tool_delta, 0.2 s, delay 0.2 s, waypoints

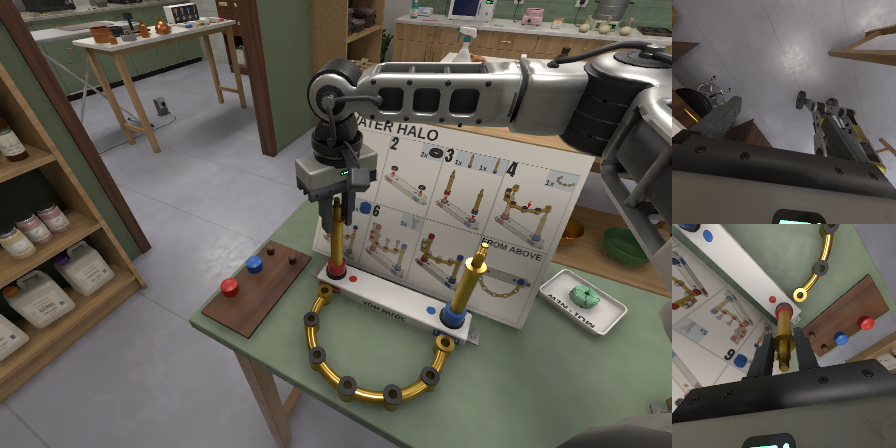R 2 334 388, 0 100 0, -86 0 -51, 27. L -536 195 17, 0 100 0, 92 0 39, 110. Base. Head -23 41. Camera 1345, 0 66 75, 100 0 0

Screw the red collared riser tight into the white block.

R498500500500500603473 L500500500 B500500500 E501500
